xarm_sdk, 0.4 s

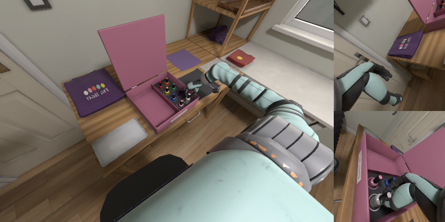R 397 -407 88, 1 2 -100, 60 80 2, 10, tips 13 27 105, 19 49 106, 4 49 106. L 438 361 243, 0 0 -100, -97 26 0, 46, tips 13 -9 105, 17 -69 106, 4 -68 106. Base. Head -32 52. Camera 111 -40 590, 43 -32 -84, -52 -85 6
right.set_servo_cartesian([397.1, -407.0, 88.4, 178.6, -0.1, 142.8])
right.set_gripper_position(100)
right.move_thumb(13.5, 27.1, 104.6)
right.move_index(19.1, 49.1, 106.0)
right.move_middle(3.7, 49.2, 105.5)
left.set_servo_cartesian([438.4, 360.7, 243.3, 179.7, 0.1, -105.1])
left.set_gripper_position(490)
left.move_thumb(13.0, -9.5, 104.7)
left.move_index(17.5, -68.7, 105.6)
left.move_middle(3.6, -68.4, 105.5)
base.move(0.0, 0.0, 0.0)
head.move(-31.8, 52.2)

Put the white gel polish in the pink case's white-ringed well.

right.set_servo_cartesian([397.1, -407.1, 69.4, 178.7, 0.0, 142.7])
right.set_gripper_position(0)
right.move_thumb(15.5, 42.1, 99.6)
right.move_index(16.9, 37.3, 101.7)
right.move_middle(4.0, 44.3, 103.2)
left.set_servo_cartesian([438.4, 360.6, 243.4, 179.8, 0.0, -105.1])
left.set_gripper_position(483)
left.move_thumb(12.3, -9.8, 104.6)
left.move_index(17.2, -68.3, 105.7)
left.move_middle(3.7, -68.5, 105.5)
